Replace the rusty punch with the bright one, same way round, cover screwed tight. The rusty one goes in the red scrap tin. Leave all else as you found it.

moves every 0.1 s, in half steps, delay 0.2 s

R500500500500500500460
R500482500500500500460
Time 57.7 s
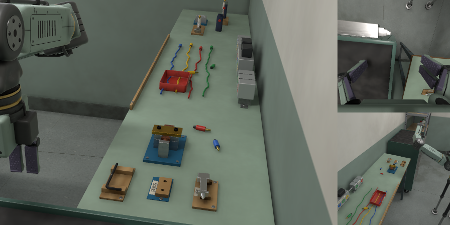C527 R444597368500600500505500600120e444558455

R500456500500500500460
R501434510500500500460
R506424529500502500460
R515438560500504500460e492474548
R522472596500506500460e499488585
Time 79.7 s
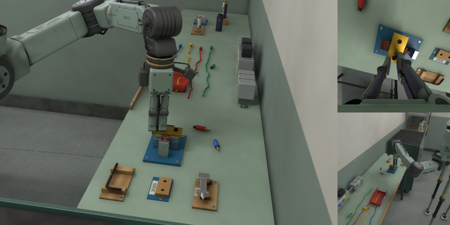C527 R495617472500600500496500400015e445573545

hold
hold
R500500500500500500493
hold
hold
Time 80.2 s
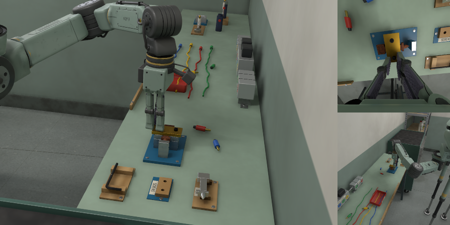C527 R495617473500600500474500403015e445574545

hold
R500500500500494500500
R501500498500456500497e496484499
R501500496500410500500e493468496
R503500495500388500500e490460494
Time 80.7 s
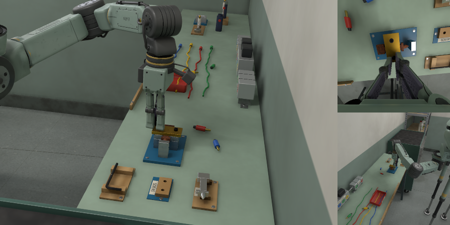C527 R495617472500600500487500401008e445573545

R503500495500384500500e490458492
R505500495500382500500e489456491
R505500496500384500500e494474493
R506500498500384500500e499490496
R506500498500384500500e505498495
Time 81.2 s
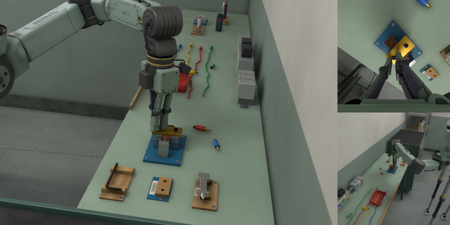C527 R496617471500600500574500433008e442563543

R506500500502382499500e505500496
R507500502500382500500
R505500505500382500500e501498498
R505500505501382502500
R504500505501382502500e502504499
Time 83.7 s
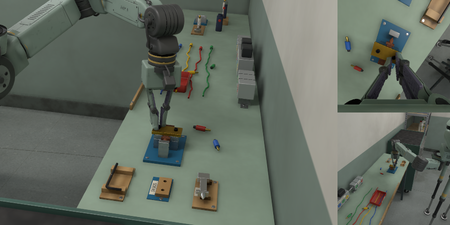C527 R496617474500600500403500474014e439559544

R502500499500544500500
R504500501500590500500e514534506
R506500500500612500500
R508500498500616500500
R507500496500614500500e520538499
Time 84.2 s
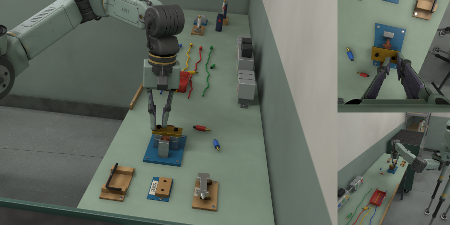C527 R497617474500600500404500529015e442565545

R505502495500618500500e518532497
R503500495500618500500e512518497
R503500495500618500500e505500496
R500500494500618500500
R498500494500616500500e503498497
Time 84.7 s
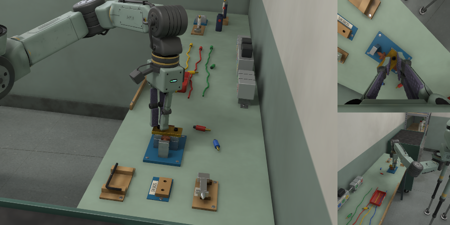C527 R498617473500600500470500595015e446572544

R498502494500616500500e499492498
R496500495499614498500e499494498
R496500495499616498500e500500500
R495500497500618500500e504508499
R493500498500616500500e498496501
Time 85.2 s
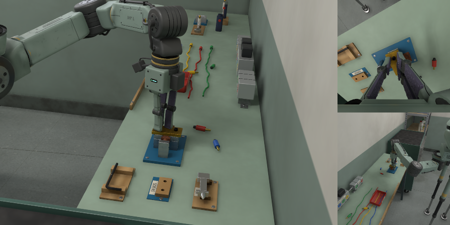C527 R498617471500600499571500571015e446572544

R493500498500616500500e498498501
R494498500500616500500e496494501
R494500502500616500500e497500503
R495500504499616498500e493502506
R495500504500618500500e495498504
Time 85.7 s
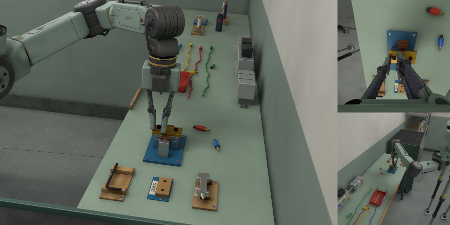C527 R496617471500600500592500460015e446572544

R497500505500616500500e499506502
R497500505500614500500e493496504
R500502506500616500500e495504505
R500500506500612500500e493494504
R501500504500572500500e492486502
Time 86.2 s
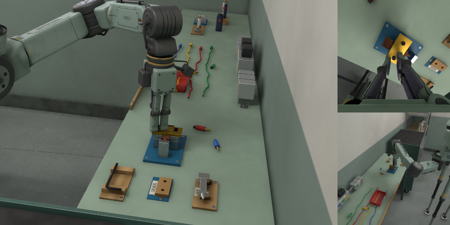C527 R495617472500600500506500400015e445572545

R501498502500526500500
hold
R500502500500500500500
R500500500500500500493
hold
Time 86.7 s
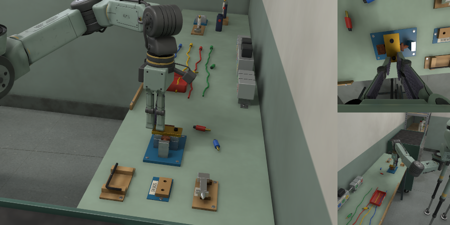C527 R495617472500600500474500403015e444571545

hold
hold
hold
hold
R500500500500494500497
R499502498500456500500e493482498
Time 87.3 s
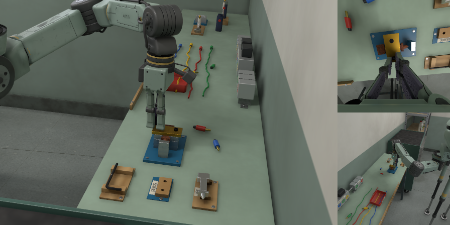C527 R495617472500600500474500403008e444571545

R499502496500412500500
R500502494500390500500e488458493
R500502494500384500500
R503502495500380500500e500486494
R503502495501382502500
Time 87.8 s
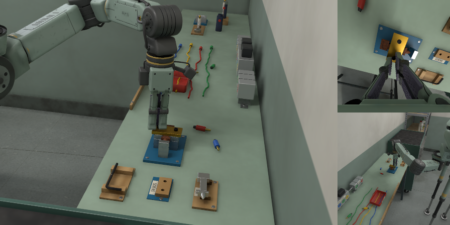C527 R495617471500600500537500407008e442563544

R505502496501384502500e507502496
R506502498500382500500
R506502500500384500500e504506499
R506502500500386500500
R505502503500384500500e504508501
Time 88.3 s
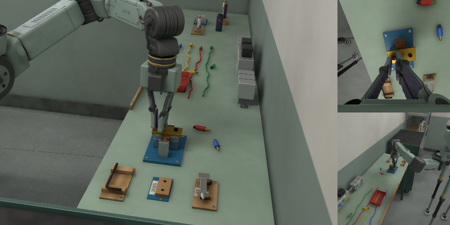C527 R497617470500600500600500492008e443562543

R505502503500384500500
R504502505500386500500e501504502
R504502505500382500500
R502502506498384501500e499508504
R500502506500384500500
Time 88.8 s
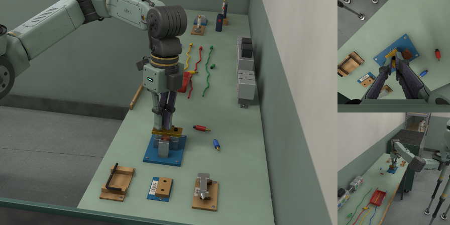C527 R498616471500600500553500585008e443562542

R500502506501382502500e499508504
R498502507501384502500
R497502505500386500500e493502506
R495502505500384500500e493498504
R495502504500382500500e497506505
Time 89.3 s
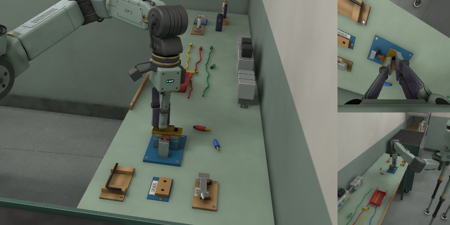C527 R498616473500600500441500581008e442562543

R493502504500382500500e495500504
R494502502500386500500
R494502502501388502500
R496502501501426502500
R498502501500474500500
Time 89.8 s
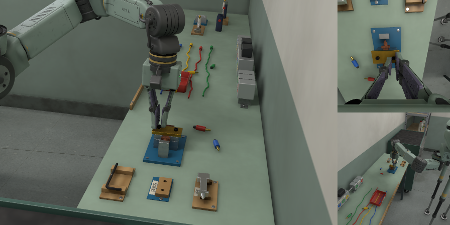C527 R497616474500600500401500485008e439559543

hold
hold
R500502500500502500507
hold
hold
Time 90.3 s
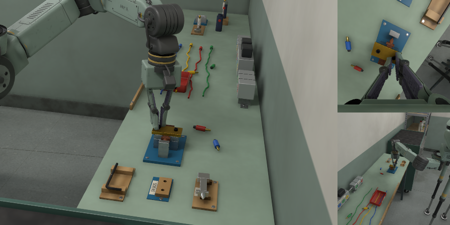C527 R496616473500600500404500473008e439558543

hold
R500498500500506500500
R502498501500544500500e507514502
R504500501500588500500
R506502498500612500500e520540505
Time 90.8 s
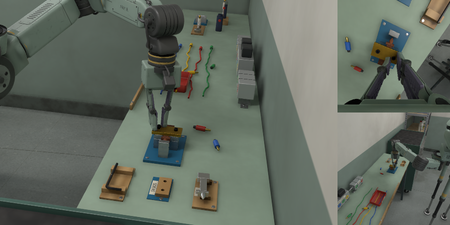C527 R496616474500600500402500479015e439559544

R508500498500616500500
R505500496502616499500
R505500495500616500500e518536499
R503500495500616500500
R503500495500614500500e507506496
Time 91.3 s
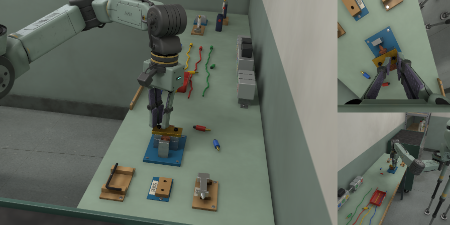C527 R498617473500600500433500574015e445570544

R500502494500616500500e503496497
R500500494500616500500e507504496
R498500494500614500500e503498497
R498500494499616498500e502504499
R495500495499618498500e500500500
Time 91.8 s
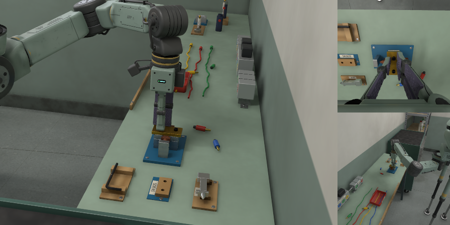C527 R498617471499600500534501594015e446572544

R495500497500616500500e500498500
R495500497500618500500e500500500
R493500498500616500500e496496501
R494500500500614500500e499504502
R494500502500616500500e495496504
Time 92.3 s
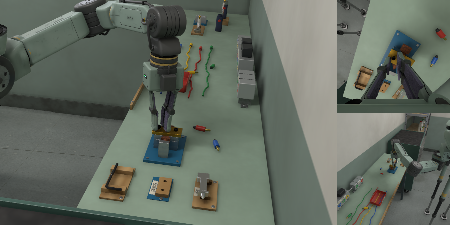C527 R497617470500600500599500513015e446572544

R495500504500616500500e497502503
R495500505499618498500e491494505
R495500504499616498500e493502506
R497500505500618500500e495498504
R500500506500616500500e495498504
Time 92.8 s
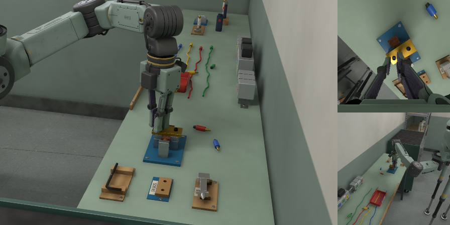C527 R496617471500600500557500418015e445572545

R500500506500610500500e499512504
R499500504500574500500
R501500502500530500500
R500500500
hold
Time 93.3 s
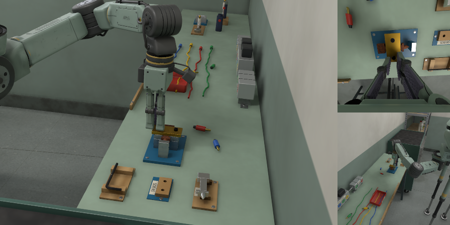C527 R495617472500600500475500403015e445574545

hold
hold
R500500500500500500493
hold
hold
hold
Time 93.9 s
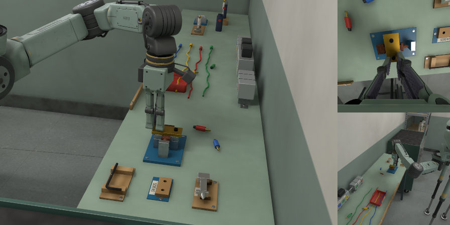C527 R495617472500600500474500403009e445574545

hold
hold
R500500500500478500497
R501500496500432500500e493474498
R501500496500396500500
R503500495500386500500e490458492
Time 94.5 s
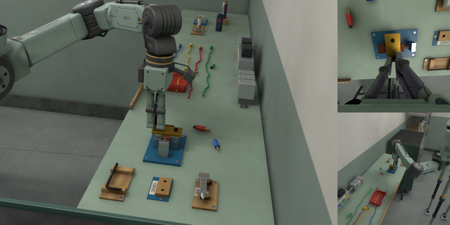C527 R495616472500600500507500400008e444572545

R505500495500382500500e487452491
R505500496500384500500
R505500496500382500500e500486494
R506500498500382500500
R506500500500382500500e505502496
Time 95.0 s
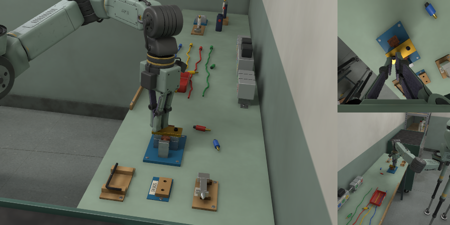C527 R496616471500600500587500450008e442563543

R506500500501384502500
R507500502501386502500e506504498
R505500505502386499500
R505500505502382499500e502506501
R504500505500384500500
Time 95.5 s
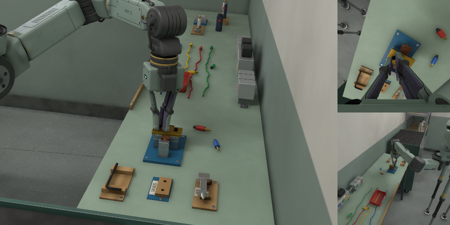C527 R498616471500600500584500554008e443562542

R502500508500384500500e497502503
R502500508500386500500e496498501
R500500506500386500500e497502503
R498500507500384500500e497500503
R498500507500384500500e497506505
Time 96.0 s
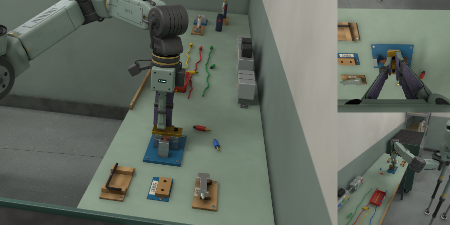C527 R499616472500600500480500598008e442562543

R495500505501384502500
R495500505501382502500e494494502
R495500504500386500500e497502503
R494500502500386500500
R494500500500386500500e494492500
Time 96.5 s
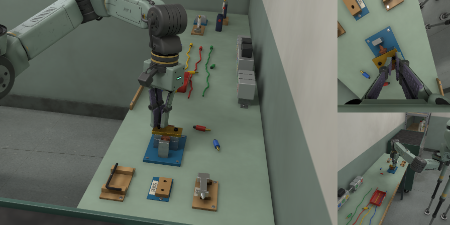C527 R497616474500600500404500528008e441562544

R494500500500404500500
R498498501500452500500e498498501
R500496500
hold
R500500500500500500500
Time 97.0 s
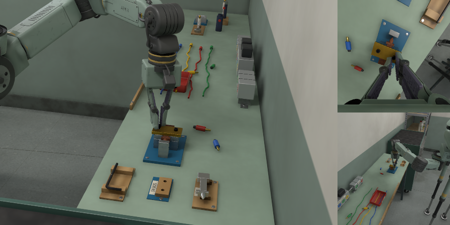C527 R497616474500600500403500474008e440561544

hold
hold
R500500500500500500507
hold
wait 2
R500496500500508500500
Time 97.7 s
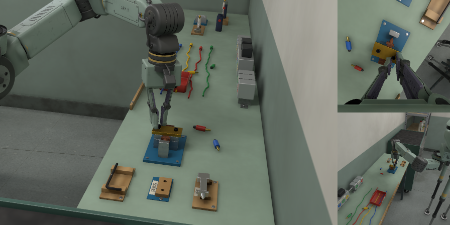C527 R496616474500600500403500474015e440560544

R502486499500524500500
R504482499500548500500
R506490498500580500500
R506500498500602500500e519536501
R508502498500610500500
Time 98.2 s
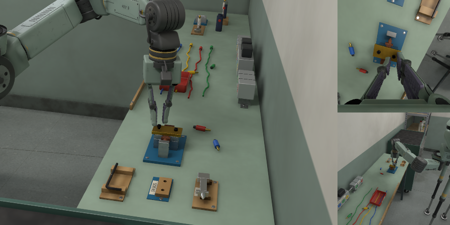C527 R497613473500600500401500510015e442564544

R508500498500610500500
R506500498500610500500e511510495
R506500498502610499500e503492495
R505500496502610499500e505498496
R507500496500612500500e503496497
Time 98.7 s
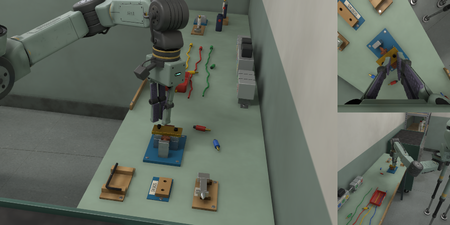C527 R499613473500600500448500585015e446570544

R508500498500610500500e506508498
R506500498500612500500e505502496
R508500498500610500500e503498497
R508500498500610500500e503498497
R506500498500610500500e503494495
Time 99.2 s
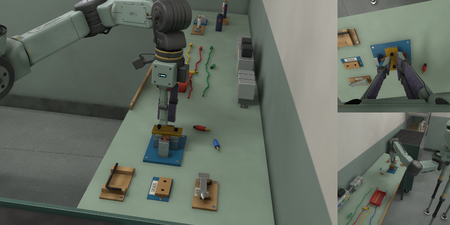C527 R501613472500600500548500588015e447570543

R506500498500610500500e505504496
R508500498500610500500e505502496
R508500498500612500500e505496495
R506500498500610500500e503498497
R506500498500610500500e501496498
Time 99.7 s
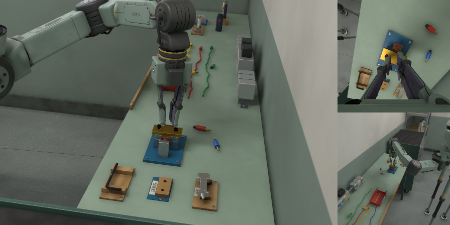C527 R503613472500600500600500503015e448570541

R508500498499612498500e505504496
R508500498499610498500e503500497
R506500498500610500500e503498497
R506500498500610500500e507508496
R508504498500608500500e505498495
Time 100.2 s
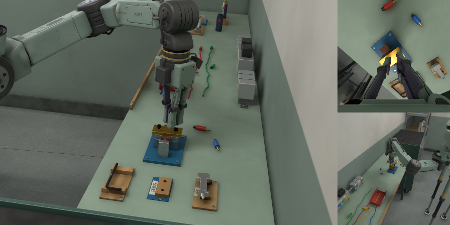C527 R505613471500600500553500415015e449570540

R506510498500588500500e501496498
R502518499500544500500e501504502
R500520500
R500512500
hold
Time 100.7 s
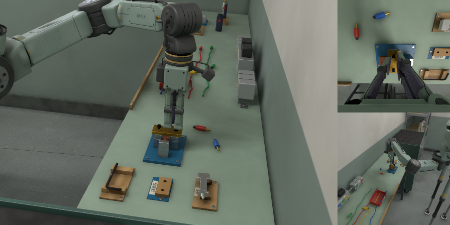C527 R506616471500600500485500401015e450571540

hold
R500500500500500500485
hold
hold
hold
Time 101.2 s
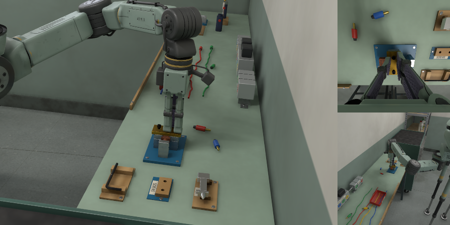C527 R506617471500600500485500401010e450571540

hold
hold
hold
hold
R499500498500478500500
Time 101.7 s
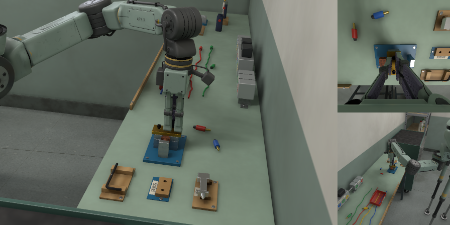C527 R506617471500600500485500401008e450571540

R501500496500434500500e495482497
R503500495500400500500
R503500495500388500500e490464494
R505500495500388500500
R505500496502388499500
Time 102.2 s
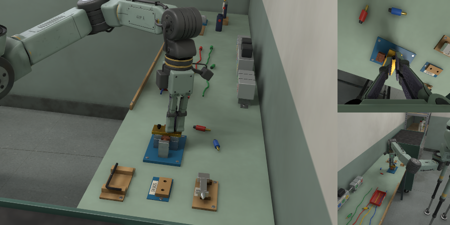C527 R506617470500600500548500412007e449566539

R505500496502388499500e501492496
R506500498500386500500
R506500500500386500500e501498498
R506500500500386500500
R507500502500386500500e501498498
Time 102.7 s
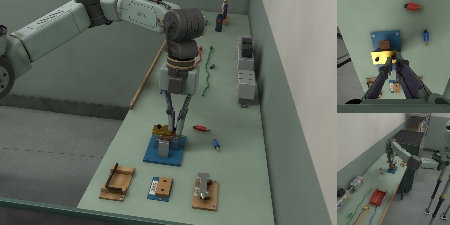C527 R508617469500600500599500510007e449563538

R505500505500386500500e502506501
R505500505500386500500
R504500505500388500500e502504499
R502500506500386500500
R502500506500388500500e498498501
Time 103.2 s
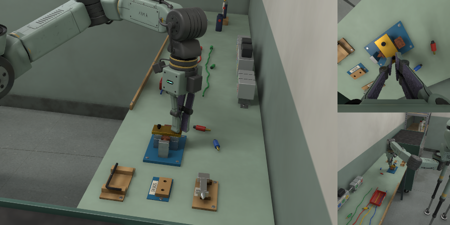C527 R509617470500600500548500588007e449563538

R500500506500388500500e499502502
R500500506501388502500
R497500505501388502500e499502502
R495500505500386500500
R495500504500386500500e497506505
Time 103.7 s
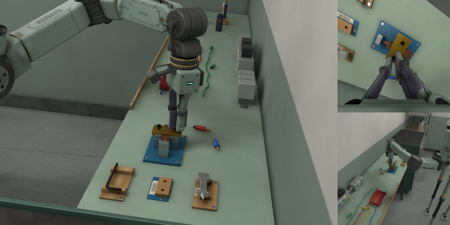C527 R509617472500600500438500578007e448563538

R495500504500388500500
R494500502500388500500e494494502
R494500500500386500500e497500503
R496500499500408500500
R498500499500452500500
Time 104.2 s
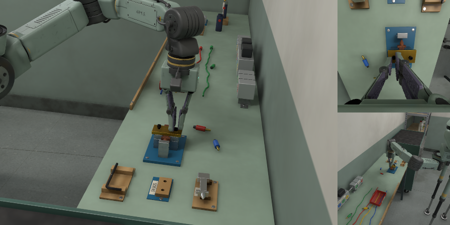C527 R507617472500600500401500486007e447562539

hold
hold
R500500500500502500510
R500500500500500500507
hold
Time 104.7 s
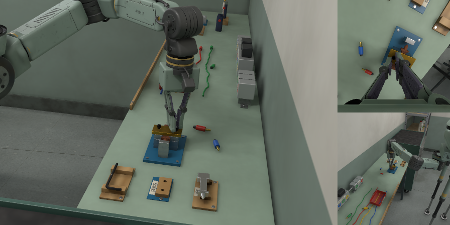C527 R507617472500600500403500474011e446561539

hold
R500500500500506500500
R502500501500544500500
R506500500500590500500
R508500498500612500500e515534502
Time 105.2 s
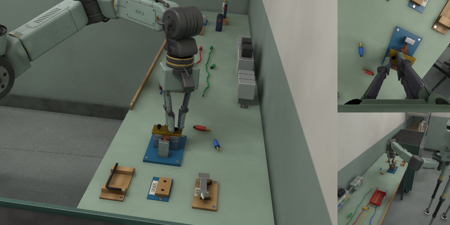C527 R507617472500600500401500487015e447563540

R506500498500618500500e514526498
R503500497500616500500
R505502495500614500500
R505502495500614500500e515522494
R503500495502614499500e503492495
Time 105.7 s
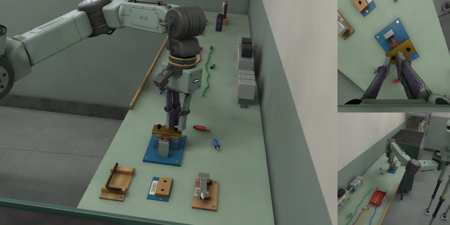C527 R509617471500600499441501581015e451573540

R500500494502618499500e503492495
R500500492500618500500
R498500494500618500500e501498498
R496500495500618500500e498490499
R495498495500616500500e502504499
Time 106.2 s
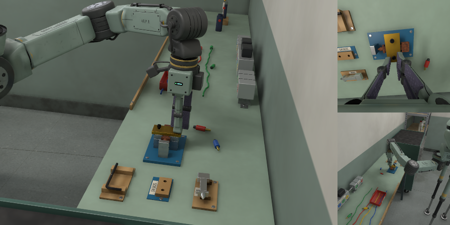C527 R509617470500600500554500584015e453573539

R495502495500614500500e498496501
R496502499500616500500e498496501
R494500500500618500500e497506505
R494500500500618500500e498496501
R494500502500616500500e497498503
